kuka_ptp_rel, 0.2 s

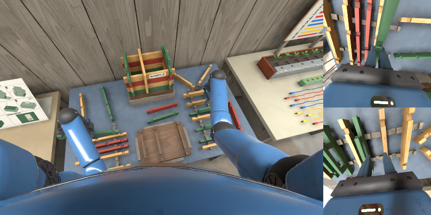R joints 8 26 64 0 -90 69, 584 -286 114, 0 0 -100, 97 23 0, 33. L joints 33 -6 112 0 -106 -111, 345 385 150, 0 0 -100, 98 21 0, 14. Torso joints 800. Base. Head 0 62. Camera 94 0 927, 47 0 -88, 0 -100 0

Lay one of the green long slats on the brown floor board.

R: PTP_REL {A1 0.12, A2 -0.56, A3 1.16, A4 0.06, A5 -0.44, A6 -0.12}
L: PTP_REL {A1 -0.62, A2 -0.91, A3 2.85, A4 0.29, A5 -1.94, A6 0.72}
L: GRIP(0.3)
SET_base({forward 0.8, left 0.2, turn_left 0.01})
